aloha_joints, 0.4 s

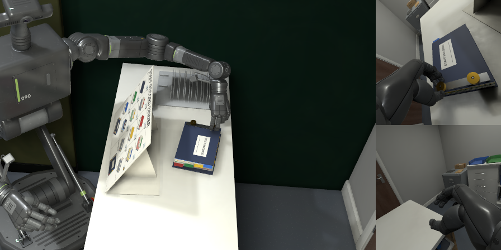R joints 95 67 -99 112 14 -24 133, 589 -206 201, 46 71 -53, 89 -35 29, 35, tips 15 22 124, 24 72 125, 7 72 125, -10 40 66, -21 39 60. L joints 24 73 -8 73 100 -71 -52, 455 556 56, 1 0 -100, -83 56 -1, 14, tips 12 -32 124, 25 -62 126, 6 -60 125, -10 -43 56, -22 -42 51. Torso joints 235. Base. Camera 1427 -524 1383, -53 51 -68, 63 77 9
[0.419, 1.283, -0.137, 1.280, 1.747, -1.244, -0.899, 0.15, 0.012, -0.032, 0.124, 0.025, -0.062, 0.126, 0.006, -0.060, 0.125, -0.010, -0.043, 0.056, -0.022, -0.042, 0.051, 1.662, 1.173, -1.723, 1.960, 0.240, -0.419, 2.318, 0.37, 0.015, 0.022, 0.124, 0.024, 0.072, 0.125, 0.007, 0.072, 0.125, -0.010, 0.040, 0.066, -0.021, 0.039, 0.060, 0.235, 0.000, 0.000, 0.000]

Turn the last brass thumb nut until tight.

[0.598, 1.210, -0.207, 1.148, 1.737, -1.436, -1.136, 0.00, 0.013, -0.057, 0.114, 0.022, -0.047, 0.120, 0.006, -0.048, 0.119, -0.010, -0.044, 0.055, -0.022, -0.041, 0.052, 1.662, 1.173, -1.723, 1.960, 0.240, -0.419, 2.319, 0.36, 0.015, 0.022, 0.124, 0.023, 0.072, 0.125, 0.007, 0.072, 0.125, -0.010, 0.041, 0.065, -0.021, 0.039, 0.060, 0.235, 0.000, 0.000, 0.000]
